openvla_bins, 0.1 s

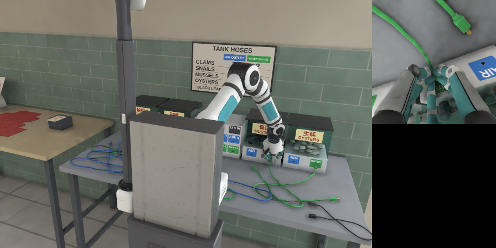R 463 185 1578, 12 71 70, 9 -71 70, 12, tips 0 -15 147, 13 -6 146, 11 8 144, -12 5 145, -4 -5 142. Base. Camera 751, 2 -94 -34

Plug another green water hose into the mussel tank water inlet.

127 129 125 128 128 128 1 128 126 129 131 128 128 130 130 129 126 130 129 126 126 129 128 128 128
